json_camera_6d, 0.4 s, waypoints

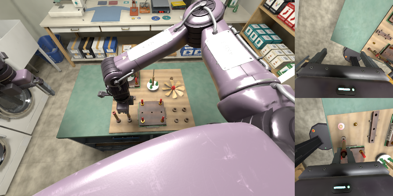R -109 62 619, 0 52 86, -4 -86 52, 18. L -457 -4 481, 0 52 85, 92 -34 21, 110. Base. Head -23 59. Camera 732, 0 -52 -86
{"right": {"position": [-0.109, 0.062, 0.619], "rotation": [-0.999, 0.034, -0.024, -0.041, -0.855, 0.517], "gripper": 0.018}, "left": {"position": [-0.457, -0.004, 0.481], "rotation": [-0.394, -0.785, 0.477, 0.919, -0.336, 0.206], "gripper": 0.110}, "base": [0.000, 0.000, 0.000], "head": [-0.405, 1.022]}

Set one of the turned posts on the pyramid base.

{"right": {"position": [-0.054, 0.009, 0.595], "rotation": [-0.999, 0.034, -0.023, -0.041, -0.855, 0.517], "gripper": 0.009}, "left": {"position": [-0.457, -0.004, 0.480], "rotation": [-0.394, -0.786, 0.477, 0.919, -0.336, 0.206], "gripper": 0.110}, "base": [0.000, 0.000, 0.000], "head": [-0.402, 1.022]}
